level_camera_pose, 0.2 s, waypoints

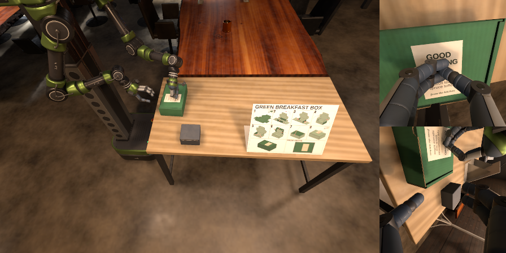R -322 858 833, 83 53 -15, 53 -85 -1, 59, tips 0 -39 145, 12 38 146, -12 38 147. L -171 921 888, -4 99 -13, -30 -14 -94, 0, tips 0 2 143, 12 1 145, -12 -1 144. Base. Camera 1817, -6 82 56, 100 7 0
R419715458583553485553415499059t500500500i500500500m500500500 L457730472496599487470486406000t500500500i500500500m500500500 B500500500

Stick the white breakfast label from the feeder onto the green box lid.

R419714458584553484553415499060i500501500 L449733473t500483490i500514493m500512494
